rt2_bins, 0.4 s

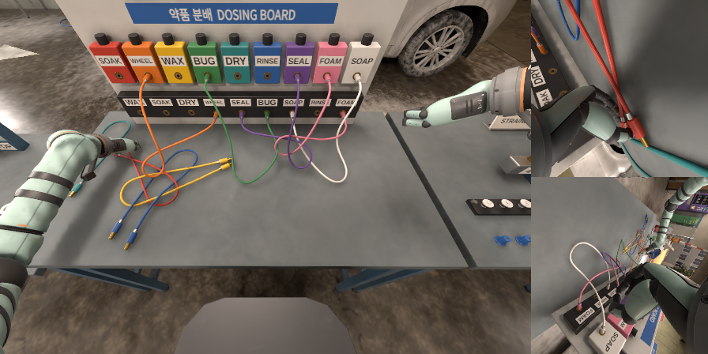R 496 -306 1076, 80 -1 -59, -18 95 -27, 0, tips 15 32 90, 16 48 92, 5 37 62. L 627 474 847, 59 55 -59, -50 82 28, 20, tips 13 -16 105, 15 -48 92, 4 -49 105. Base. Head 0 45. Camera 155 0 1328, 59 0 -81, 0 -100 0

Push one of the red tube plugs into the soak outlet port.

0 128 128 128 128 128 128 255 128 128 128 128 128 128 128 128 128 128 128 128 128 128 128 255 132 101 114 128 128 128 128 129 128 128 128 128 128 128
